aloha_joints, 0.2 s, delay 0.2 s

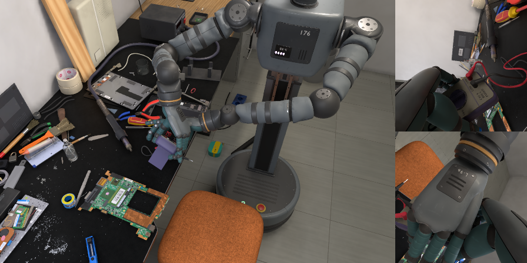R joints 40 53 -24 105 65 -88 -64, 479 -286 184, 40 -42 -82, 17 91 -38, 58, tips 18 12 127, 27 90 128, 2 80 130, -13 79 122, -33 108 100. L joints 76 -12 -107 70 6 -17 33, 444 -301 139, 64 -38 -67, 25 93 -28, 84, tips 17 1 125, 21 -92 128, 3 -103 130, -14 -102 122, -38 -123 85. Torso joints 711. Camera 1020 -11 907, -64 -21 -74, -32 95 1
[1.320, -0.202, -1.861, 1.215, 0.110, -0.293, 0.572, 0.87, 0.017, 0.001, 0.125, 0.021, -0.092, 0.128, 0.003, -0.103, 0.130, -0.014, -0.102, 0.122, -0.038, -0.123, 0.085, 0.695, 0.927, -0.414, 1.840, 1.132, -1.541, -1.118, 0.60, 0.018, 0.012, 0.127, 0.027, 0.090, 0.128, 0.002, 0.080, 0.130, -0.013, 0.079, 0.122, -0.033, 0.108, 0.100, 0.711]

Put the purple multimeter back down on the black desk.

[1.324, -0.203, -1.867, 1.213, 0.118, -0.288, 0.572, 0.84, 0.020, -0.004, 0.127, 0.023, -0.097, 0.127, 0.003, -0.105, 0.129, -0.014, -0.106, 0.122, -0.038, -0.123, 0.084, 0.694, 0.928, -0.414, 1.842, 1.133, -1.541, -1.118, 0.44, 0.018, 0.046, 0.123, 0.027, 0.079, 0.129, 0.003, 0.069, 0.129, -0.012, 0.071, 0.121, -0.033, 0.111, 0.097, 0.711]
